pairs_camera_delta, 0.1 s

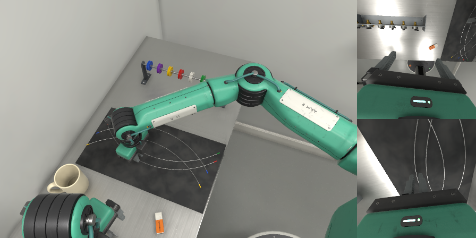R -139 128 906, 4 55 83, 47 -74 47, 12. L -159 255 547, 4 54 84, 50 -74 45, 110. Base. Camera 858, -4 -54 -84

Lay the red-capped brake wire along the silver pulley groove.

R: position x=+0 y=+4 z=+5 | L: position x=+0 y=+0 z=+0 | base forward=+0 left=+0 turn_left=+0.0
